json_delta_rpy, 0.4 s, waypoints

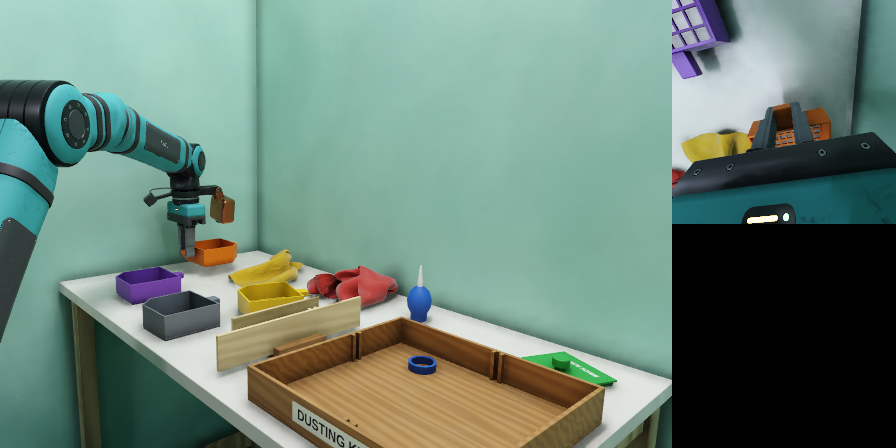R 927 199 59, 0 0 -100, 48 88 0, 21. Camera -211 -584 367, 93 32 -17, 33 -94 2

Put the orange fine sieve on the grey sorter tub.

{"arm": {"position": {"x": -26.0, "y": -24.3, "z": 66.5}, "rotation": {"roll": 0.0, "pitch": 0.0, "yaw": 19.2}, "grip": 0.01}}
